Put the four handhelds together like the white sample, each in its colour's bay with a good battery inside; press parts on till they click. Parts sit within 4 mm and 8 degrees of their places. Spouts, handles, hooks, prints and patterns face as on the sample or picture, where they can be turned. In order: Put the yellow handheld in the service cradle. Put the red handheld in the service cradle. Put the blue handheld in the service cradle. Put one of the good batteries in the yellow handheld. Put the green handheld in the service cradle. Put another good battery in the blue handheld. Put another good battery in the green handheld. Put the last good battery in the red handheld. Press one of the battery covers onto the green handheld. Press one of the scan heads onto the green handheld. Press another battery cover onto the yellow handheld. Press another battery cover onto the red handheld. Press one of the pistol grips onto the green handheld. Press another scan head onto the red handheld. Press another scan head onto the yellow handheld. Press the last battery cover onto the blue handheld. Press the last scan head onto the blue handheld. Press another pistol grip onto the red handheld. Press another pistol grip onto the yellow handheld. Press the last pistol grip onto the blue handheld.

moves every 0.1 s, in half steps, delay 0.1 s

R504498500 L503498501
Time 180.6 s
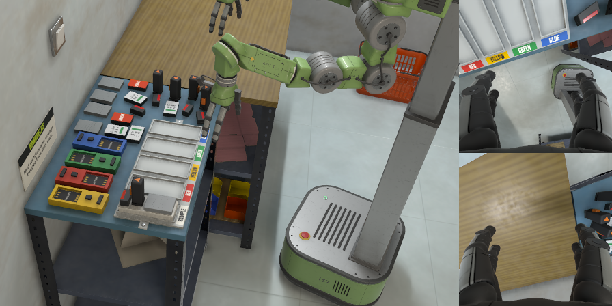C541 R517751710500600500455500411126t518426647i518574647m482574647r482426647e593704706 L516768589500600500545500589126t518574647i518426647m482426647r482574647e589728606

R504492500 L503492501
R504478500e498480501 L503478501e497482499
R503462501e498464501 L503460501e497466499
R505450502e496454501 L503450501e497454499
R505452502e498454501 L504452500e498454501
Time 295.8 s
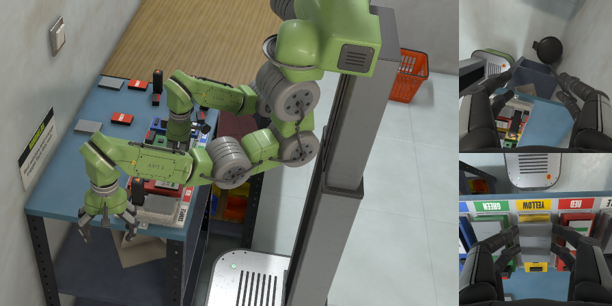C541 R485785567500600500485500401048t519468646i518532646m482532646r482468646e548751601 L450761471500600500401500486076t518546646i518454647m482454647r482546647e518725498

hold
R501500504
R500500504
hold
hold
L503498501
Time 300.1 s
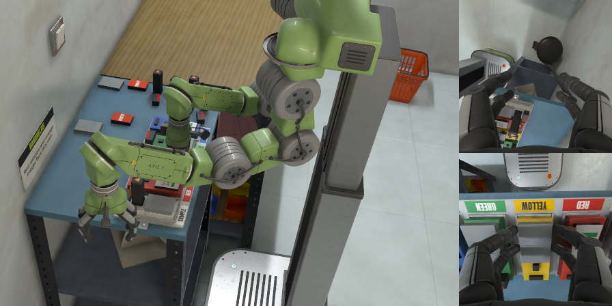C541 R485791567500600500486500401056t519464646i518536646m482535646r482464646e550751602 L450761471500600500401500486076t518546646i518454647m482454647r482546647e518725498

R486472512
R467462524
R435462541
R407470559
R390480570
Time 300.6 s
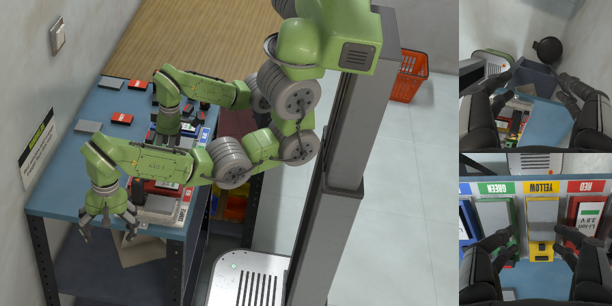C541 R472783575500600500486500401061t519461646i518538646m482539646r482461646e540745601 L451761471500600500401500486076t518546646i518454647m482454647r482546647e518725498

R384486575
R380490576
R380492576
R380494576
R380498576
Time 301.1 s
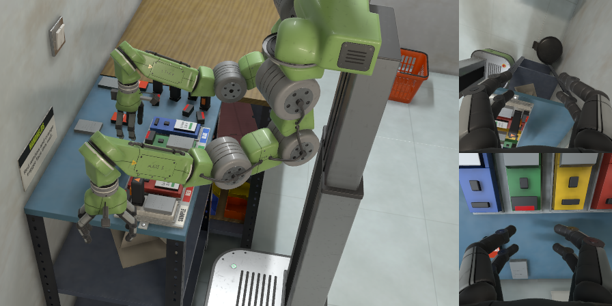C541 R441781594501600500486500401061t519461646i518538646m482539646r482461646e514738603 L450761471500600500401500486076t518546646i518454647m482454647r482546647e518725498

R385508574
R394520569
R418536553
R444544533
R474536517
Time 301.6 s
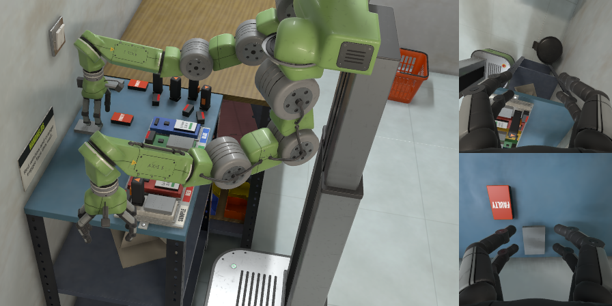C541 R416788609502600500486500401061t519461646i518538646m482539646r482461646e493724609 L450761471500600500401500486076t518546646i518454647m482454647r482546647e518725498

R493520505
R502508499
hold
R502500499
hold
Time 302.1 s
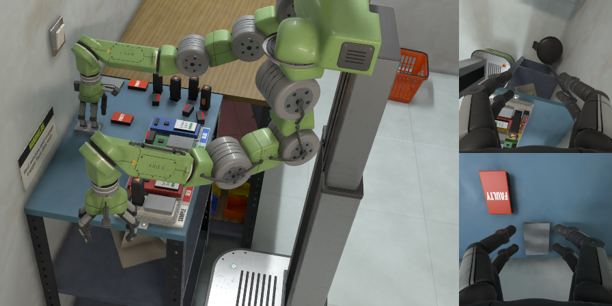C541 R415791610500600500486500401061t519461646i518538646m482539646r482461646e492724609 L451761471500600500401500486076t518546646i518454647m482454647r482546647e518725498

hold
R501500502
R498504501
R494512500
R491520499
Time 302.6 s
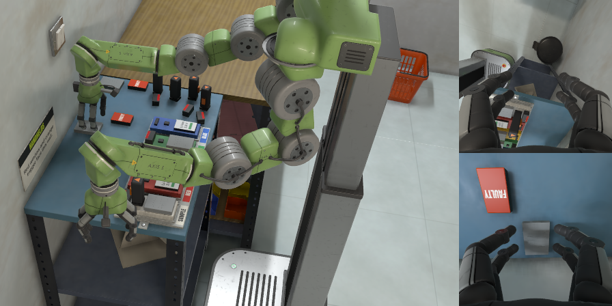C541 R414792610500600500486500401061t519461646i518538646m482539646r482461646e491723609 L451761471500600500401500486076t518546646i518454647m482454647r482546647e518725498

R494526500
R498528501
R501520502
R503510503
hold
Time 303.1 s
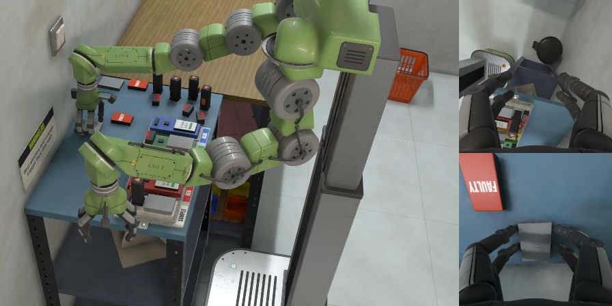C541 R412798610500600500486500401061t519461646i518538646m482539646r482461646e488719609 L450761471500600500401500486076t518546646i518454647m482454647r482546647e518725498

hold
hold
R503498501
Rt500503500i500497500m500497500r500503500
R503500501t500508500i500492500m500492500r500508500
Rt500502500i500498500m500498500r500502500
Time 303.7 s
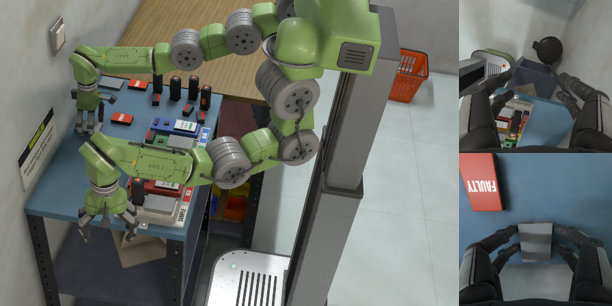C541 R412799610500600500486500401058t519463646i518537646m482537646r482462646e488719609 L450761471500600500401500486076t518546646i518454647m482454647r482546647e518725498

R504500500t500506499i500491499m500490499r500510499
Rt500513498i500480496m500480496r500520496
Rt500521495i500470491m500469491r500530491
Ri500471491r500529491
Rt500520494
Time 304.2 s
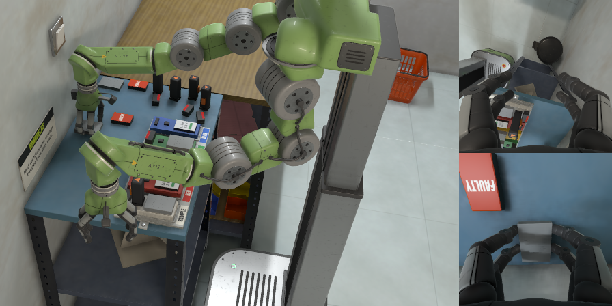C541 R412799610500600500486500401048t519467646i518532646m482532646r482468646e488719609 L451761471500600500401500486076t518546646i518454647m482454647r482546647e518725498

R505498502
R505494502
R508486499
R517470489
R533458474
R556456452
